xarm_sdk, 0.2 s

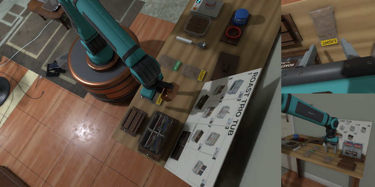R 680 164 839, 4 3 -100, -59 81 0, 66. Camera 984 97 1640, -39 1 -92, 45 87 -18
arm.set_servo_cartesian([679.6, 164.2, 839.0, -180.0, 2.9, -143.9])
arm.set_gripper_position(511)

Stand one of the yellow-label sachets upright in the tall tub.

arm.set_servo_cartesian([678.3, 164.5, 822.4, -180.3, 0.3, -144.0])
